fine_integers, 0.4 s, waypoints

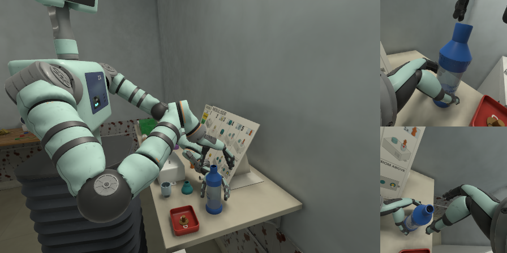R 450 -193 1098, 5 11 -99, 95 -30 1, 80, tips 13 -7 104, 18 84 106, 4 86 105. L 450 -172 964, -24 -78 -57, -96 30 0, 67, tips 12 1 105, 18 -78 106, 4 -79 106. Base. Camera 311 -740 1403, 11 95 -30, 99 -13 -4
44965,-19300,109810,-24777,-18204,-1657,7966,1284,-724,10419,1792,8421,10584,366,8583,10549,44988,-17230,96423,13506,-18294,7015,6723,1208,141,10462,1805,-7826,10576,361,-7859,10577,0,0,0

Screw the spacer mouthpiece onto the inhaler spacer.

44847,-23949,111247,-23907,-16169,-5246,7983,1260,-738,10434,1793,8607,10578,370,8603,10548,45864,-14372,98741,13508,-18297,7016,7999,1262,723,10406,1803,-8560,10572,360,-8586,10561,-2,0,0
